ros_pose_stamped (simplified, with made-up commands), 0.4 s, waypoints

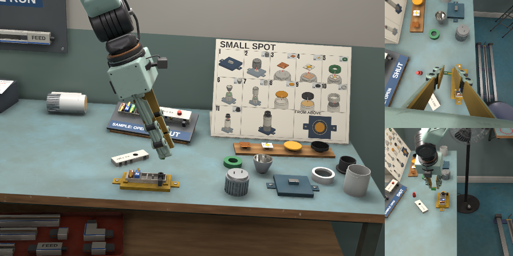R 547 696 89, 39 -1 -92, -8 -100 -2, 33. Camera 613 -471 688, 0 91 -42, 100 2 6
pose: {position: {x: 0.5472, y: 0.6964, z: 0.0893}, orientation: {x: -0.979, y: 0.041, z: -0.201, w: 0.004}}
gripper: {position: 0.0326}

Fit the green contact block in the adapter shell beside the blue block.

pose: {position: {x: 0.5065, y: 0.6453, z: 0.0773}, orientation: {x: -0.980, y: -0.006, z: -0.197, w: 0.000}}
gripper: {position: 0.0291}
